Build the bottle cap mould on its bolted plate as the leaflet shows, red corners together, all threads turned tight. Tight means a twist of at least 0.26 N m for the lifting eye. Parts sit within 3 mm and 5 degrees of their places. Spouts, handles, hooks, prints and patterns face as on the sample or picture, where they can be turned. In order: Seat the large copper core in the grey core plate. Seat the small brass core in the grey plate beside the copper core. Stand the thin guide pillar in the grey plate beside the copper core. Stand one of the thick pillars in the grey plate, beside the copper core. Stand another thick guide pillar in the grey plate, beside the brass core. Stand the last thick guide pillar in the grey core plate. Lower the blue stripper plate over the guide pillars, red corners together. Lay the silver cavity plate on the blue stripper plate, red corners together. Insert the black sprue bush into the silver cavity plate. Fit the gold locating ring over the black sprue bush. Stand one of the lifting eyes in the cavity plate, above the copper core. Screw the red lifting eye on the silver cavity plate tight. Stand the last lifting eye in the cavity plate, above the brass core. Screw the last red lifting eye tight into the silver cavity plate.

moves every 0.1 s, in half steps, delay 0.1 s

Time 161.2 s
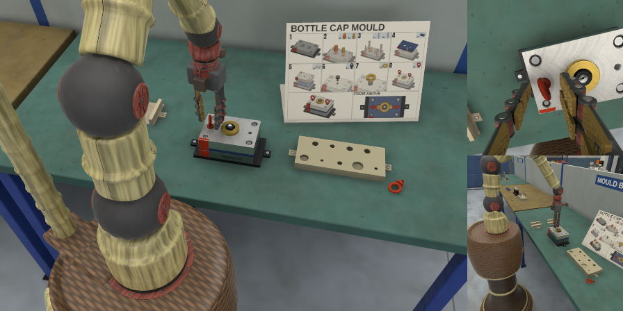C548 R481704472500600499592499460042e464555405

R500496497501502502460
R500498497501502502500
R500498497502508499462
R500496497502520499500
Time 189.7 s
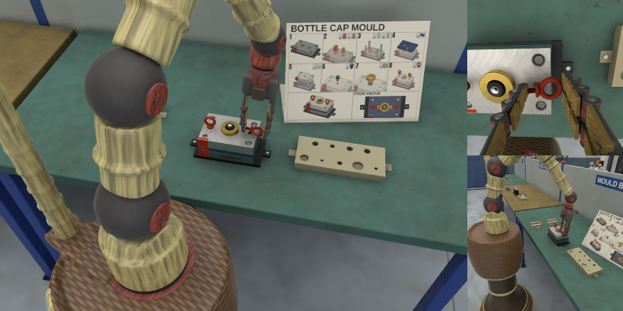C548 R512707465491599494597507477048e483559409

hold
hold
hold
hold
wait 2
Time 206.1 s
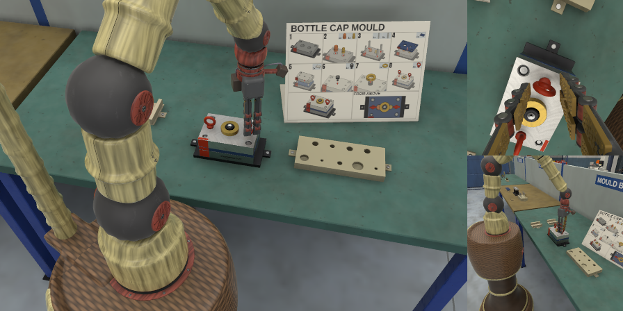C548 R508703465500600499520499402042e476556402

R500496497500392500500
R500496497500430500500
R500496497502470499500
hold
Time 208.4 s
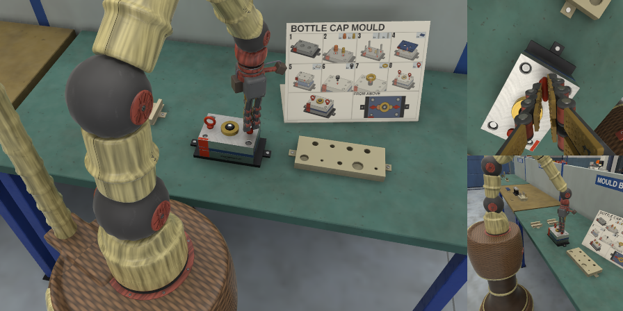C548 R508703466500600499524499403007e476557402

R504496495502618499500
R504496495500618500500
R504496495500618500500
R504496495500618497500
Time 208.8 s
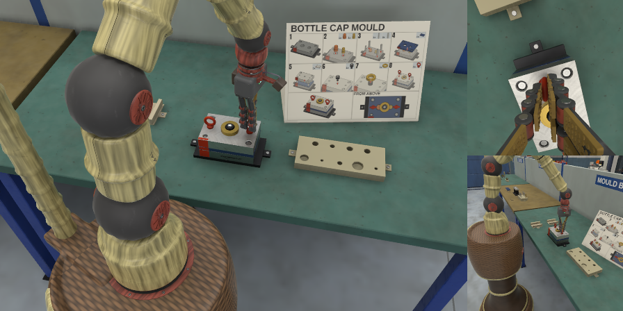C548 R508703466500600499444499417006e476557403

R504498495500618497500
R504498495500618497500
R504498495500618497500
R502498493498618497500
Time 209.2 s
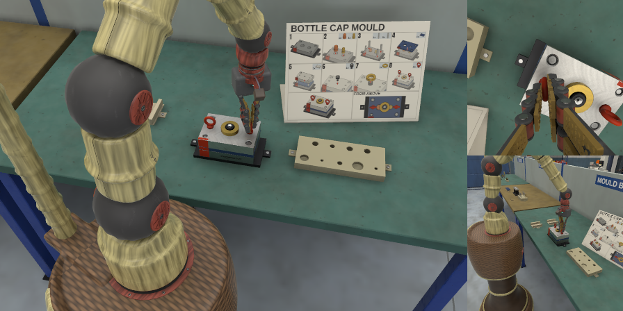C548 R508703466499600500401499485006e476557402

R502498493498618497500
R502498493498618497500
R502498493498618497500
R502498493496618498500
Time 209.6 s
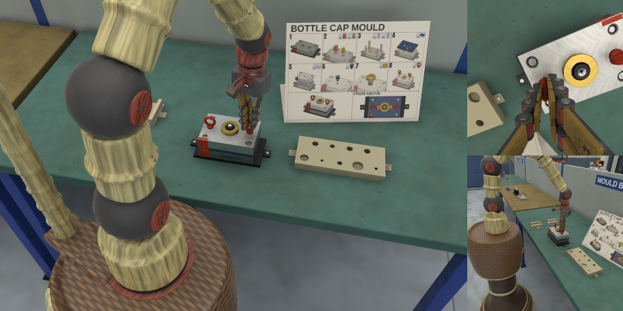C548 R509703466500600501423499564006e476557402

R502498493497618500500
R502498493497618500500
R502498493497618500500
R502498493496618501500
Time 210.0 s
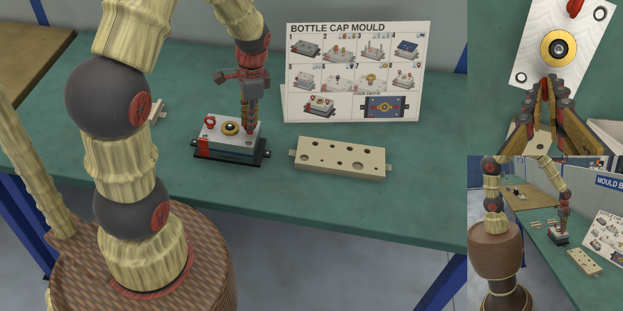C548 R509703466500600501495499600006e476557402

R501498494496618501500
R501498494497618502500
R501498494498618501500
R501498494498618501500
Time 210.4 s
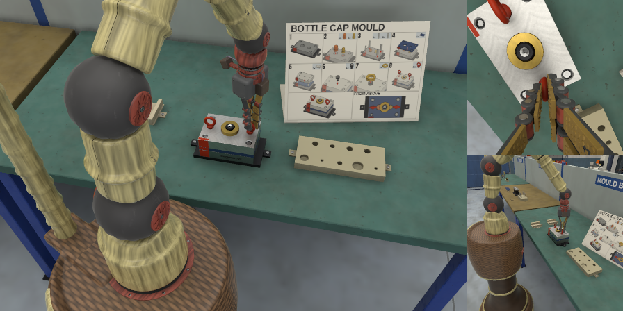C548 R509703466501600501571499571006e476557402

R501498494498620501500
R501498494500620503500
R501498494500610503500
R501498494500572503500
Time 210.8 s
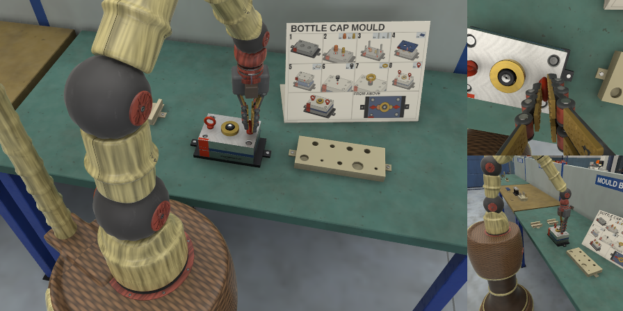C548 R509703466501600500600499495006e475557402

hold
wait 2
R501498494500500503535
R501498494500498503500
R501498494500490503500
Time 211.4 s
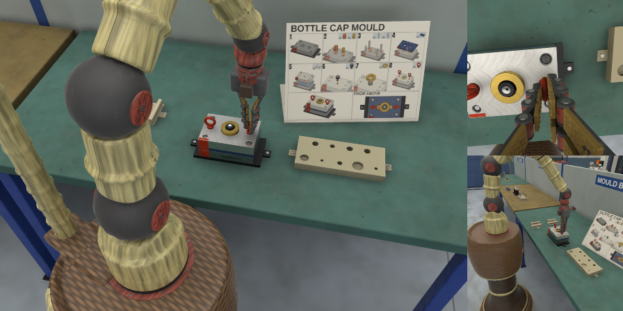C548 R509703466501600500596499473006e475557402

R501498494500478503500
R501498494500442503500
R502498496501406502500
R502496499501388502500
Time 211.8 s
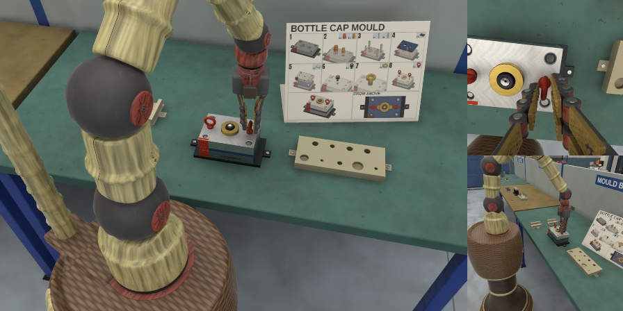C548 R509704465501600500600499501021e476557402

R499496498500384500500
R499496498500382500500
R500496497500382500500
R500496497500382500500
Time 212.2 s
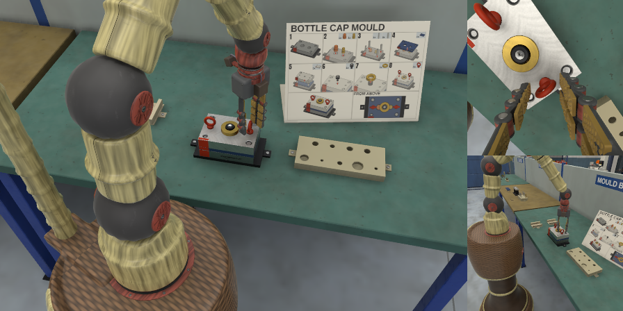C548 R509703465501600500574500567042e476557402

R500496497500382500500
R500498497500384500500
R500498497500384500500
R500498497498382501500
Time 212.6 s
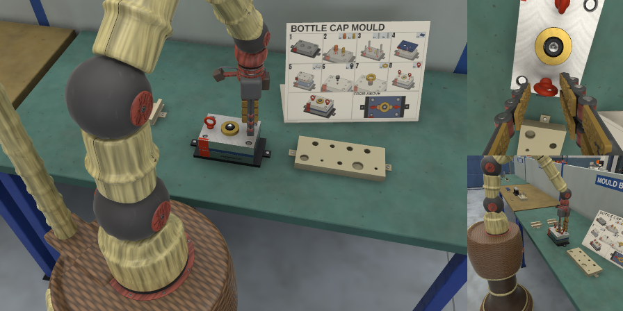C548 R509703465501600500490500600042e476557402

R500496497498382501500
R500496497501384502500
R500496497501384502500
R502496496500382500500
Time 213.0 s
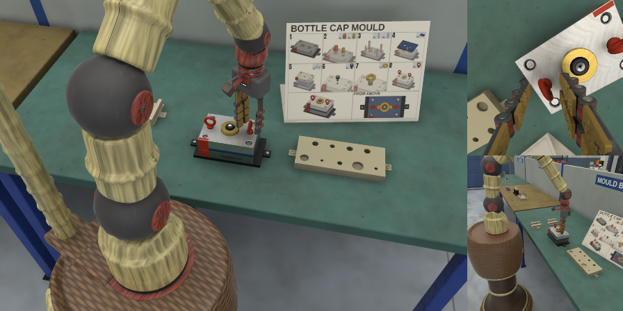C548 R509703465500600500420500560042e476557403

R500496497500382500500
R500496497500382500500
R500496497500384500500
R500498497501384502500
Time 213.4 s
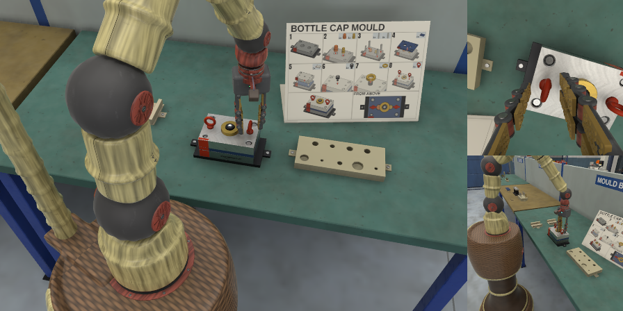C548 R509703465501600499402501480042e476557402

R500498497501382502500
R500496497500382500500
R500496497500382500500
R500496497500384500500
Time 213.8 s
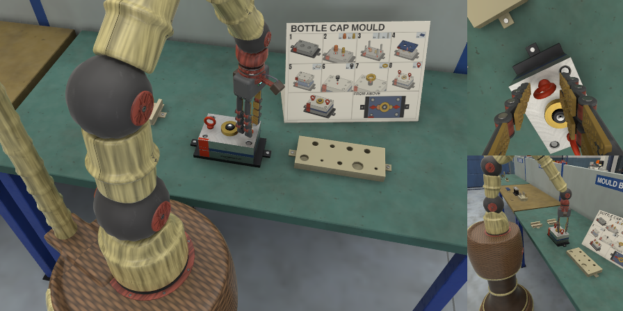C548 R509703465500600499449500414042e476557402

R500498497501384502500
R500496497501382502500
R500496497500382500500
R500496497502382499500
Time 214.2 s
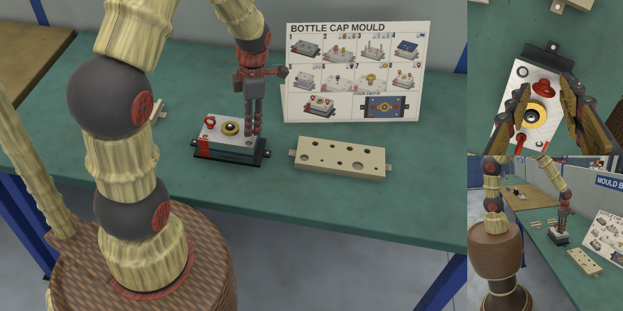C548 R509703465500600499529499404042e476557403

R499498498500392500500
R499498496500430500500
R500496497501472502500
hold
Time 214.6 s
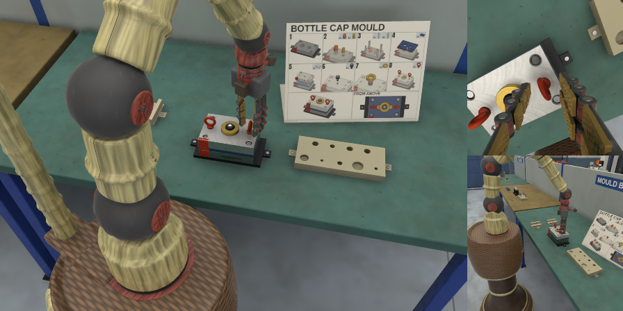C548 R509703465501600499579499439042e476557403

R500496497500500500500
hold
hold
R500498497500502500460
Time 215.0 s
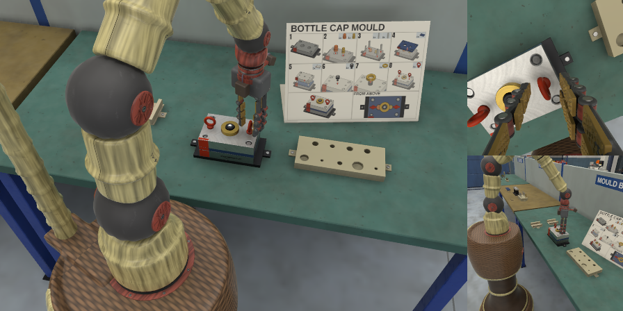C548 R509703465501600499580499440042e476557402

R502496496500502500460
R502496496500502500460
R500496497500504500500
R500498497500508500465
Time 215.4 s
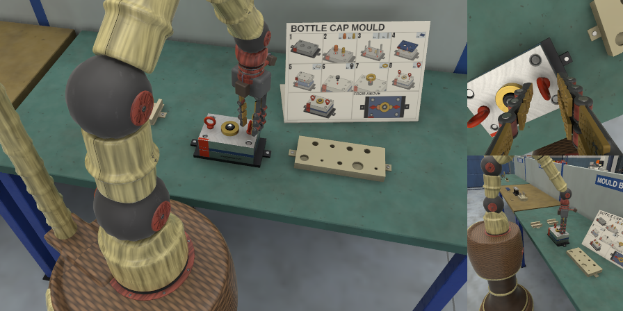C548 R509703465501600499579499439031e476557402

R500498497500518500500
R500496497502554499500
R502496496502592499500
R501496494500614500500
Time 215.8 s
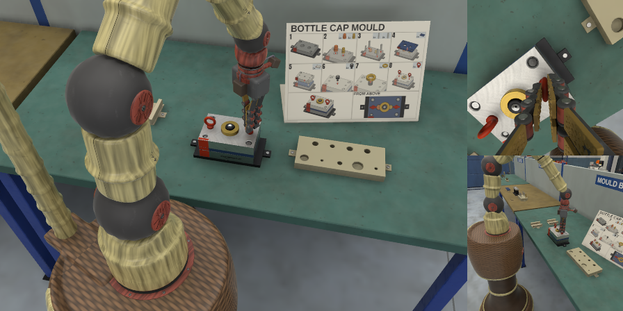C548 R509703466501600499560499420007e476557403

R501496494500620500500
R501496494500620500500
R501496494502618499500
R501496494502618499500
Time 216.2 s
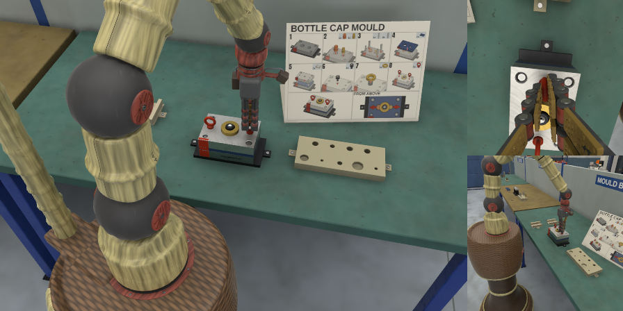C548 R509704466500600499482499402007e476557403

R501496494502618499500
R501496494502620499500
R501496494500620497500
R502496493500618497500
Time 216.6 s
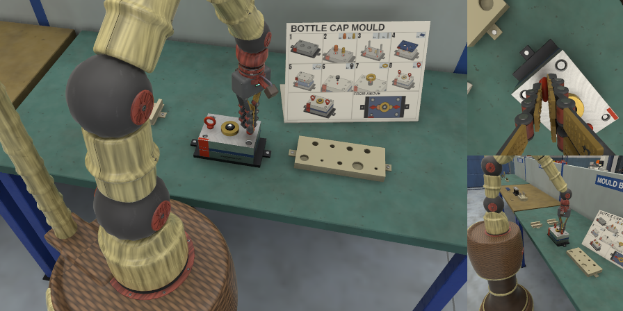C548 R509704466500600500415499448006e476557403

R502496493500618497500
R502496493499618498500
R502496493499618498500
R502496493498618497500
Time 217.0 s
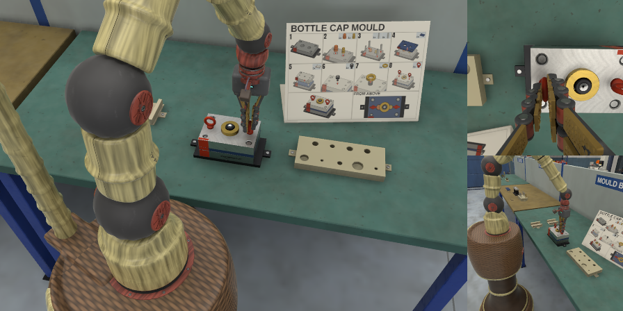C548 R509704466499600501404499527006e476557402

R501496494498620497500
R501496494497620500500
R502496493497618500500
R502496493497618500500
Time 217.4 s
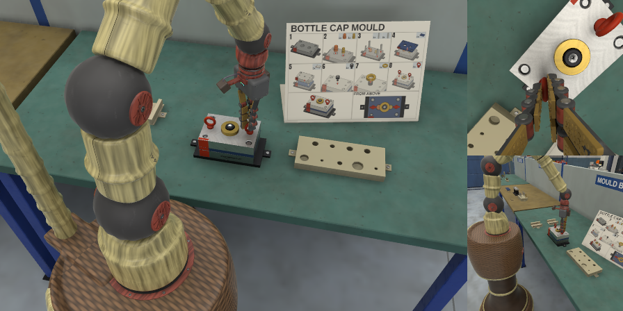C548 R509704466500600501447499585006e476557402

R501496494497618500500
R501496494496618501500
R501498494496618501500
R501498494498618501500
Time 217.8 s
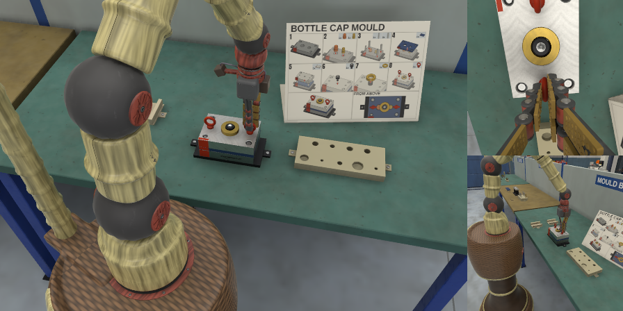C548 R509704466501600501537499593006e476557402

R501498494498620501500
R501498494497620502500
R501498494498618501500
R501498494500618503500
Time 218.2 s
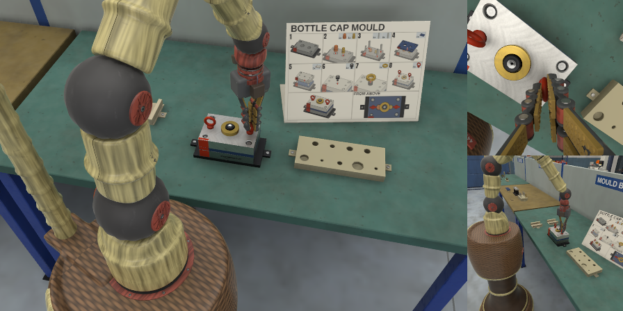C548 R509704466501600500594499535006e476557402

R501498494500610503500
R501498494500572503500
R501498494500530503500
hold
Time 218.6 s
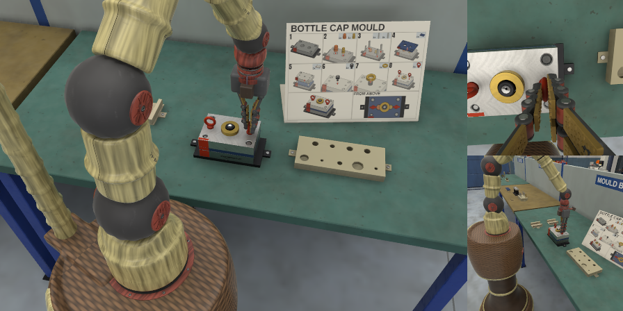C548 R509704466501600500597499476006e476557403

hold
R501498494500500503535
R501498494500498503500
R501498494500492503500
R501498494500478503500
R501498494500442503500
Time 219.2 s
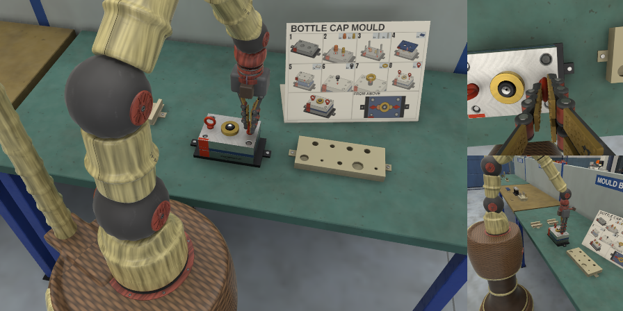C548 R509704466501600500597499475007e476557403

R502496496501406502500
R500496497501388502500
R499496498500384500500
R499496498500382500500
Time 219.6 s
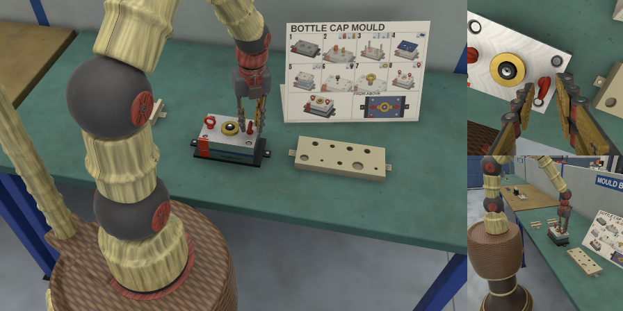C548 R509704465500600500595500530035e476557402

R500496497500382500500
R502496496500382500500
R500498497500384500500
R500498497500384500500
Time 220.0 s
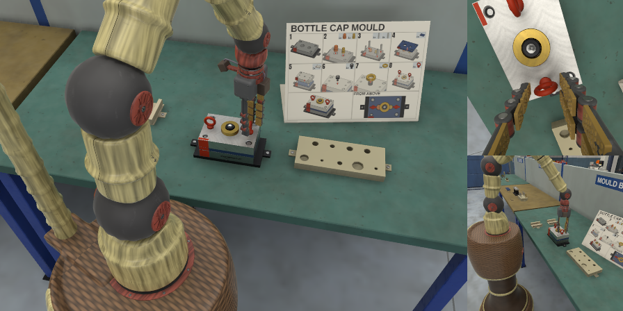C548 R509704465501600500551500586042e476557402

R500498497498382501500
R500496497498382501500
R500496497501382502500
R500496497501384502500
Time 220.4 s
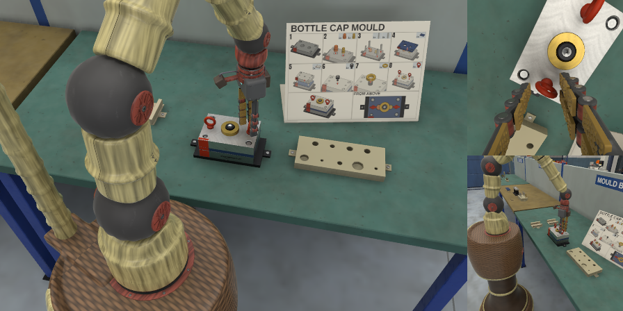C548 R509704465501600499460501592042e476557403

R500496497500384500500
R500496497500382500500
R500496497500382500500
R500496497500382500500
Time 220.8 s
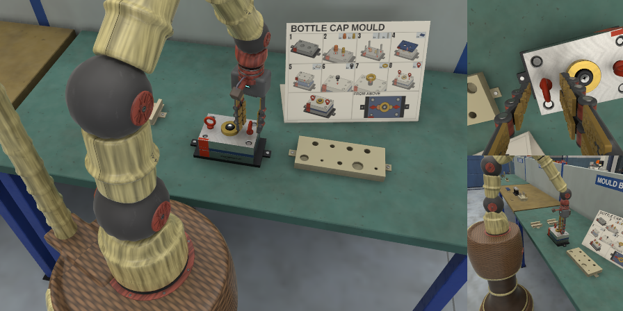C548 R509704465501600500405501533042e476557403

R500496497501384502500
R500498497501384502500
R500498497500382500500
R500498497500382500500
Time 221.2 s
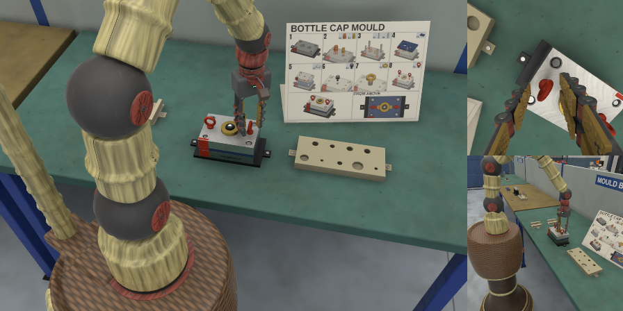C548 R509704465500600500412500452042e476557403

R500496497500384500500
R500496497501384502500
R500496497501382502500
R500496497500382500500
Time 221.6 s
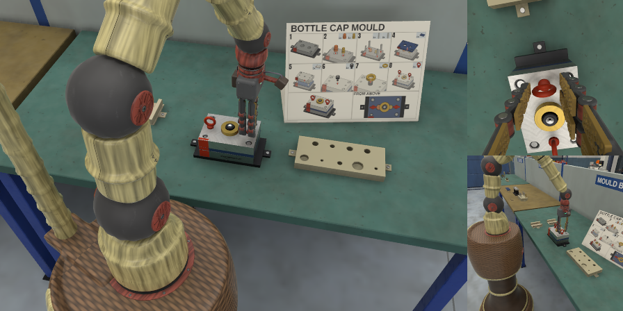C548 R509704465500600499476499403042e476557403

R500496497502382499500
R499496498500384500500
R500496497501392502500
R500498497501428502500
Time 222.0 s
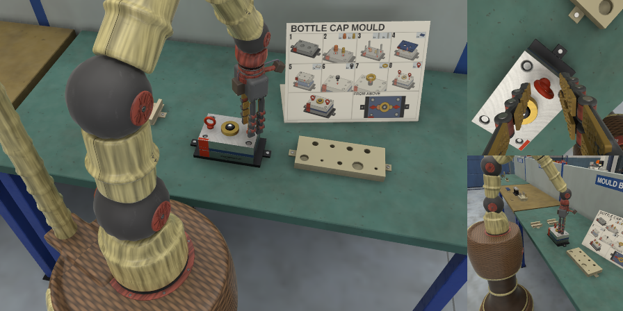C548 R509704465501600499556499417042e476557403

hold
hold
R500496497
R500496497500500500460
R500496497500500500460
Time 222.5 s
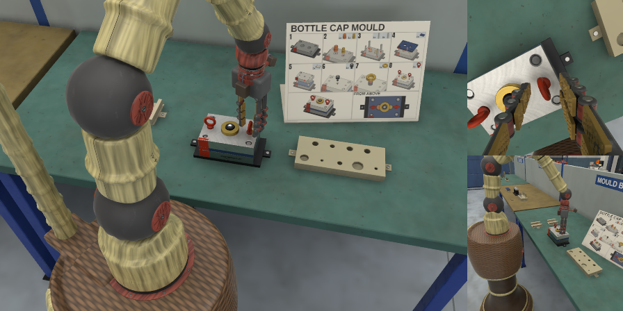C548 R509704465500600500579500439042e476557403

R500496497500502500460
hold
R500498497500504500464
R500498497500508500500
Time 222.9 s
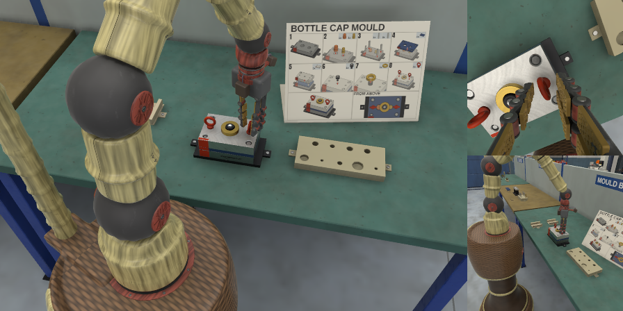C548 R509704465500600500579500438028e476557403

R500498497500518500500
R502496496500554500500
R502496496500594500500
R502496496502614499500
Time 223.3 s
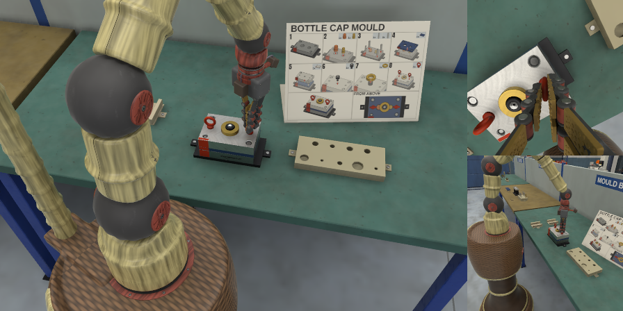C548 R509704465500600499567499426007e476557403

R502496496502618499500
R502496496500620500500
R504496495500620500500
R504496495502618499500
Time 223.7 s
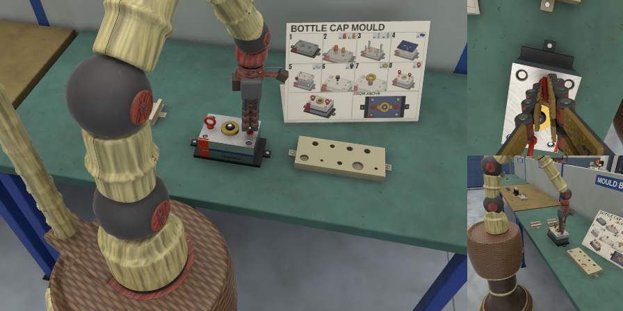C548 R509704466500600499492499400006e476557403

R504496495500618497500
R502496493500620497500
R502496493500620497500
R502496493500618497500
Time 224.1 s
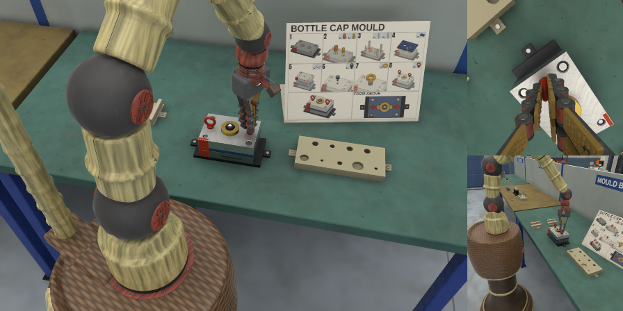C548 R509704466499600500421499439006e476557403

R502496493499618498500
R502496493498618497500
R502496493498620497500
R502496493498620497500
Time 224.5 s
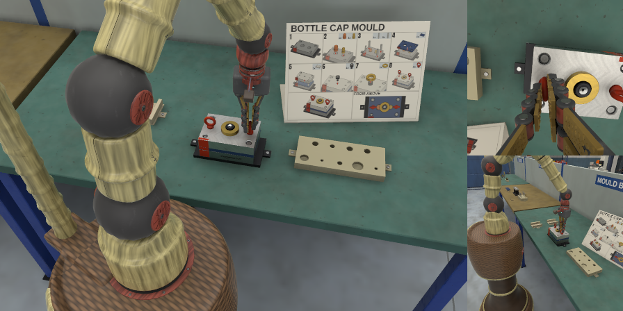C548 R509704466499600501402499518006e476557402

R502496493496618498500
R502496493497618500500
R500496493497618500500
R500496493497620500500
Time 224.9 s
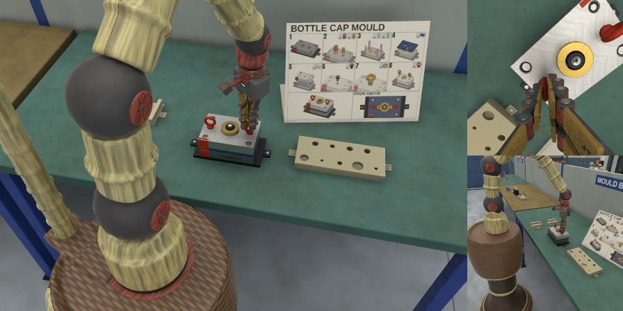C548 R509704466500600501447499585006e476557402

R500496493496618501500
R501496494496618501500
R501498494497618502500
R501498494498620501500
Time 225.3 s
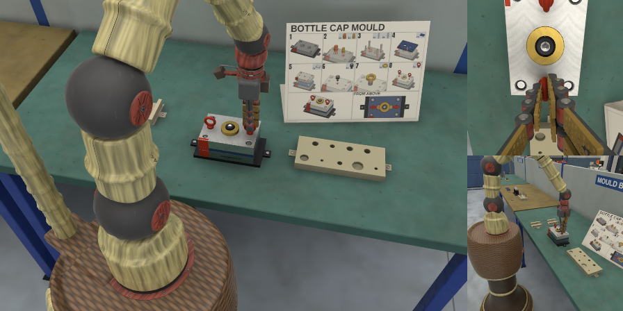C548 R509704466501600501527499596006e476557402

R501498494498620501500
R501498494498618501500
R501498494500618503500
R501498494500618503500
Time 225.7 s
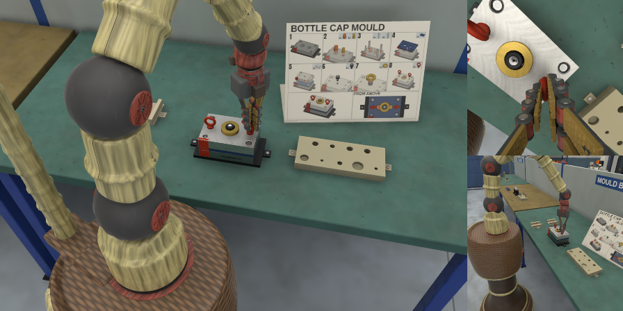C548 R509704465502600500590498544006e476557402

R501498494500610503500
R501498494500572503500
hold
hold
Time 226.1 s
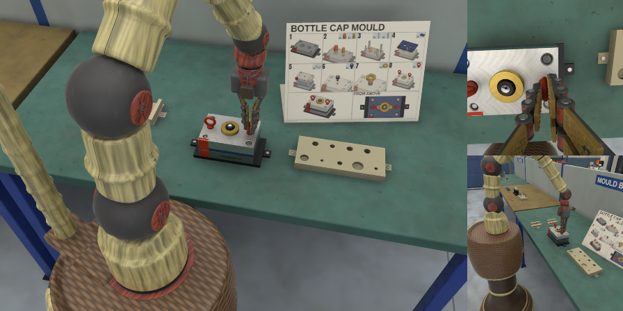C548 R509704465501600500597499474006e476557403

hold
R502498496501500502535
R502498496501498502500
R502498496500490503500
R502498496500478503500
R502498496501442502500
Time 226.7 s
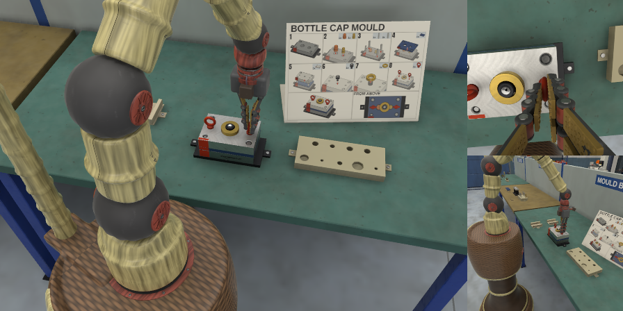C548 R509704465501600499597499474007e476557403

R500496497501406502500
R498496497501386502500
R499496498500384500500
R500496497500384500500
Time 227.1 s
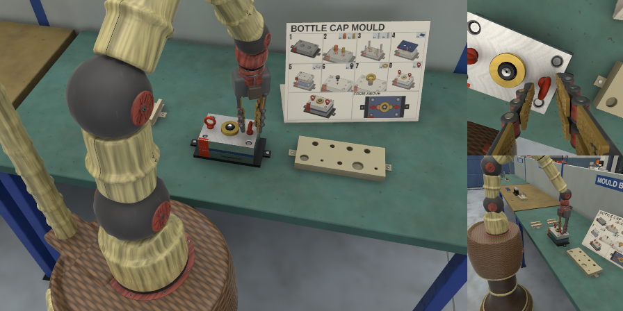C548 R509704465501600500595500530036e476557403

R500496497500382500500
R502496496501382502500
R500496497501382502500
R500496497500384500500
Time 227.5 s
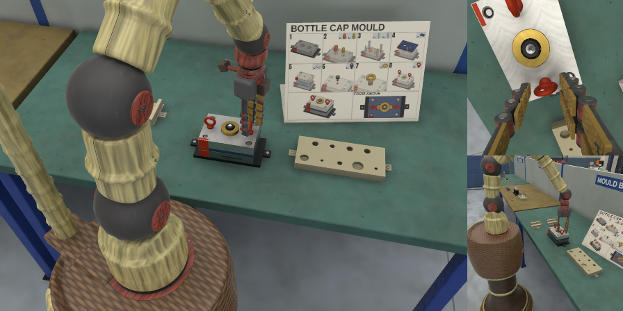C548 R509704465501600500542500591041e476557403

R500498497500382500500
R500498497500382500500
R500498497500382500500
R500496497500384500500
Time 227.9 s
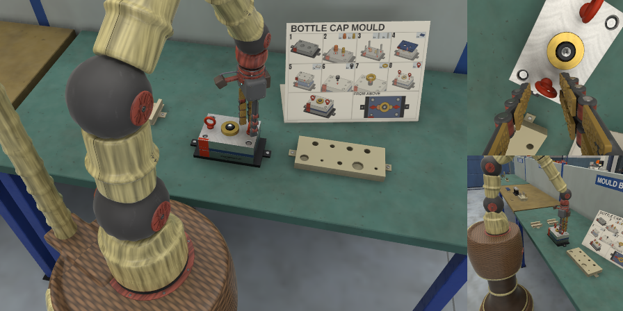C548 R509704465500600500461500592042e476557403

R500496497500384500500
R500496497500384500500
R500496497500382500500
R500496497500382500500
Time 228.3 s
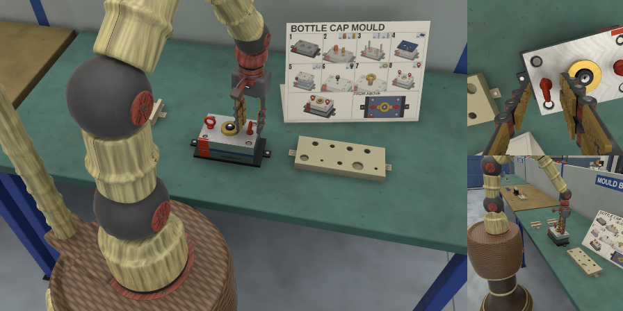C548 R509704465500600500410500543042e476557403

R500496497500382500500
R500498497500384500500
R500498497500384500500
R500496497500382500500
